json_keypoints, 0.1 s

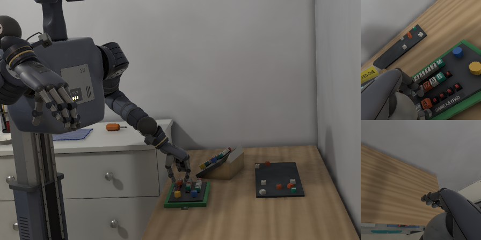R 436 -428 442, 0 0 -100, 100 0 0, 96, tips 15 -12 123, 21 106 124, 4 106 125, -13 107 122, -28 104 102. L 235 351 48, 0 -1 -100, -90 -44 0, 16, tips 15 -25 124, 15 -68 125, 6 -44 71, -10 -41 62, -22 -40 56. Base. Camera 1296 -1282 675, -53 83 -21, 85 52 -7
{"right": {"points": [435.7, -427.7, 561.9, 377.7, -427.6, 441.9, 493.7, -427.6, 441.8], "thumb": [14.9, -12.0, 123.1], "index": [21.1, 105.6, 124.2], "middle": [3.9, 106.3, 125.3], "ring": [-12.6, 106.7, 121.6], "little": [-28.2, 104.4, 102.2]}, "left": {"points": [235.0, 351.4, 167.9, 219.4, 342.8, 47.9, 251.4, 358.5, 47.9], "thumb": [14.8, -25.0, 124.5], "index": [14.9, -67.6, 125.5], "middle": [6.3, -43.5, 70.6], "ring": [-9.7, -40.7, 62.5], "little": [-21.5, -39.9, 56.2]}, "base": [0.0, 0.0, 0.000]}

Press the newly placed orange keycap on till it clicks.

{"right": {"points": [435.9, -427.5, 561.8, 377.8, -427.4, 441.8, 493.8, -427.4, 441.8]}, "left": {"points": [244.6, 360.1, 176.2, 226.1, 347.9, 56.6, 262.5, 365.7, 56.0], "thumb": [14.9, -22.1, 124.4], "index": [14.7, -71.7, 125.6], "middle": [6.3, -43.6, 72.4], "ring": [-9.7, -40.7, 64.4], "little": [-21.5, -39.9, 58.2]}}
